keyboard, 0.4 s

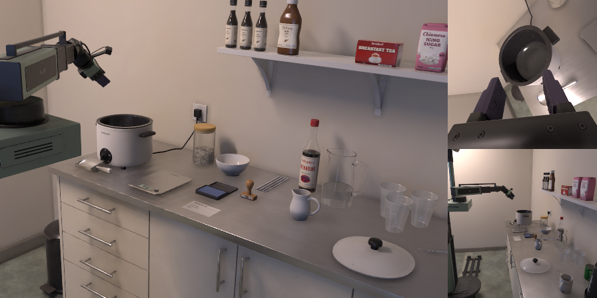R -469 331 1914, 45 65 62, 49 40 -78, 55. Base. Camera 737, 2 30 95, 100 -5 0

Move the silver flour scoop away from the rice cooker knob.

> d14 f32 s15 k2 e14 j24
